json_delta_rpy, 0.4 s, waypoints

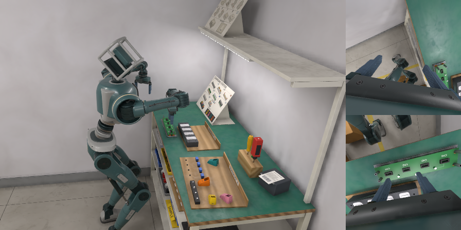R 406 31 86, -1 1 -100, 18 98 0, 68. L 299 398 183, 1 0 -100, 72 -70 1, 110. Base. Camera -267 -1709 997, 33 84 -42, 94 -35 5

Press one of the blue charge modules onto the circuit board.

{"right": {"position": {"x": 8.2, "y": -162.1, "z": 4.6}, "rotation": {"roll": -0.1, "pitch": 0.0, "yaw": -1.5}, "grip": 0.34}, "left": {"position": {"x": -0.2, "y": -0.4, "z": 0.3}}, "base": {"forward": -0.1, "left": 0.1, "turn_left": 0.0}}
